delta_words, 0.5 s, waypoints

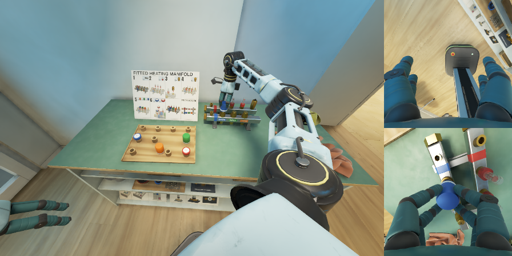R 183 394 608, 0 100 -1, 41 0 91, 16, tips 19 -16 129, 19 16 130, -19 17 130, -19 -17 130. L -346 346 33, 0 100 0, 75 0 66, 112, tips 19 66 131, 19 -66 131, -19 -66 131, -19 66 131. Base. Head -41 44. Camera 553, 0 69 72, 100 0 0

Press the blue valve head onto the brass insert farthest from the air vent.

R down 10 close 15t498519491i502466479m502466479r502535479 L right 0 B500500500
